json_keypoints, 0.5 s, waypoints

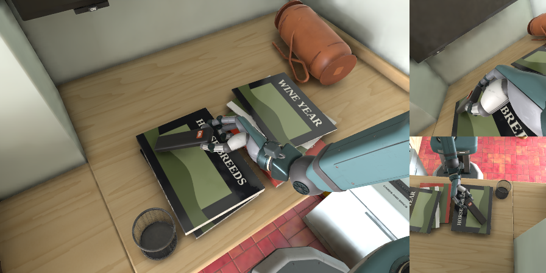R 548 162 116, 57 76 -31, 79 -61 -4, 25, tips 15 18 124, 16 72 125, 6 45 63. Camera 274 377 614, 45 -35 -82, -56 -83 4
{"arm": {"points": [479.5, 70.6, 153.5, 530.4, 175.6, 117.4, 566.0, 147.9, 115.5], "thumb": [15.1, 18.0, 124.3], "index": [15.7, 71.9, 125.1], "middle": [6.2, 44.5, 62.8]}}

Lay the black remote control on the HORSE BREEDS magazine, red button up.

{"arm": {"points": [474.8, 62.8, 139.8, 525.1, 157.1, 83.1, 549.6, 139.0, 83.0], "thumb": [16.2, 34.0, 121.9], "index": [16.9, 56.8, 122.0], "middle": [6.2, 43.6, 64.0]}}
